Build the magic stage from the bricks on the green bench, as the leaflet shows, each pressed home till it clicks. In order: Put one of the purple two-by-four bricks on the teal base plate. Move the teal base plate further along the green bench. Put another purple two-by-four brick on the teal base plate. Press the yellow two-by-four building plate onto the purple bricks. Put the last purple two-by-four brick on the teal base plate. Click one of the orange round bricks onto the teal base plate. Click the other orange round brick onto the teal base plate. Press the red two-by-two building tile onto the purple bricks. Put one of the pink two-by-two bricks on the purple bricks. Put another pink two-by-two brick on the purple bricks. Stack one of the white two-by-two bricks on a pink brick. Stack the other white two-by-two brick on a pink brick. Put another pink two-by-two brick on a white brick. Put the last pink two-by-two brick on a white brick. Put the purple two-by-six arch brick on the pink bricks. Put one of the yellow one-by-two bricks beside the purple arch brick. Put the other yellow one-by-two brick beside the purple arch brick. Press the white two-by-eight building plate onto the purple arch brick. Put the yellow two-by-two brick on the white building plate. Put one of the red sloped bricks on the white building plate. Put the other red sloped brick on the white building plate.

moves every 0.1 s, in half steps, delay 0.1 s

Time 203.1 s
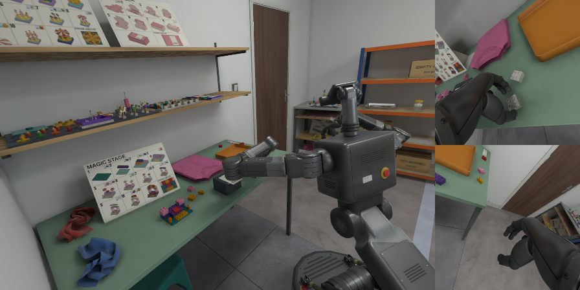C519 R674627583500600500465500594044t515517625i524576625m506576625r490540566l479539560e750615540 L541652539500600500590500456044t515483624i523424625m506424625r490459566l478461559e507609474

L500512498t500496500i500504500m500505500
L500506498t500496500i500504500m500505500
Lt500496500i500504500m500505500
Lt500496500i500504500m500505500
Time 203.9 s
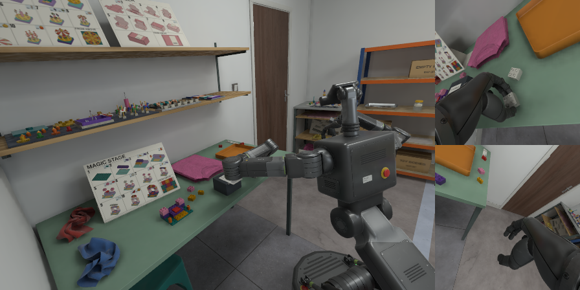C519 R674627583500600500465500594044t515517625i524576625m506576625r490540566l479539560e750615540 L541655539500600500590500456029t515477625i524433626m506433626r490459566l478461559e507609473

Lt502477494i499508497m499510496r500500497l501500497
Lt502473492i499512497m499513495
L500494498r500500497
L500474498m500513495r500500497l500500498
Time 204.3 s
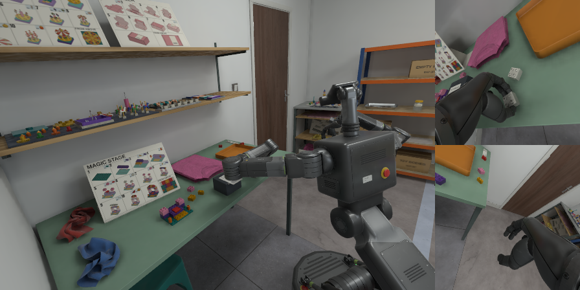C519 R674627583500600500465500594044t515517625i524576625m506576625r490540566l479539560e750615540 L541655539500600500590500456026t515475624i524433625m506434625r490460564l479460557e507609473

L496448496l500500498
L481422487500504500500r500500497l500499498e491462480
L465412476500506500500e484442455
L442420461500506500500r500500497l500499498e478446421
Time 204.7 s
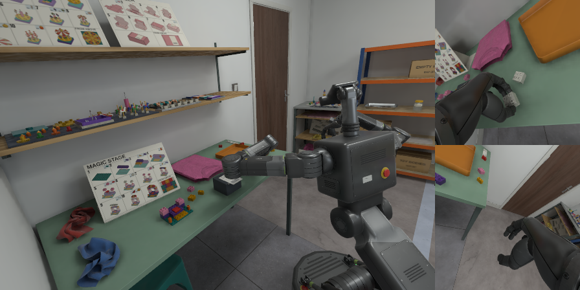C519 R674627583500600500465500594044t515517625i524576625m506576625r490540566l479539560e750615540 L540647538500600500589500455026t515475624i524434625m506434625r490460560l479460554e506605472

L426440447500506500500
L411464438500506500500
L405480436500506500500r499499498l500499498
L405492436500506500500
